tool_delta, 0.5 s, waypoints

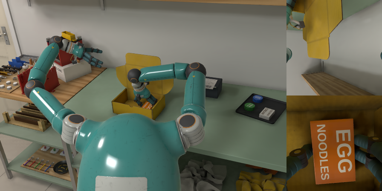R -38 918 1493, 22 93 28, 89 -7 -45, 53, tips 0 -36 146, 12 34 147, -12 34 147. L -279 672 1615, 88 46 12, -9 -9 99, 126, tips 0 75 145, 12 -74 146, -12 -73 146. Base. Camera 942, -3 49 87, 100 7 0

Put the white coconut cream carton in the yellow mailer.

R500500500500500500513t500494500i500507500m500507500 L500500500t500500500i500500500m500500500 B500500500
